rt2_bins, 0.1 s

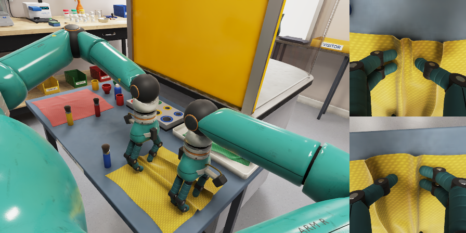R 406 -94 16, -1 -1 -100, -100 2 1, 33, tips 0 -24 143, 12 26 145, -12 26 145. L 408 85 15, -1 -1 -100, 100 0 -1, 26, tips 0 19 142, 12 -24 144, -12 -24 145. Base. Camera 85 -307 470, 65 57 -50, 69 -72 7

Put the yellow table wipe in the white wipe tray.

0 128 128 128 128 128 128 162 128 123 129 128 133 129 128 133 129 128 128 128 128 128 128 225 128 130 130 128 128 129 128 128 128 128 128 128
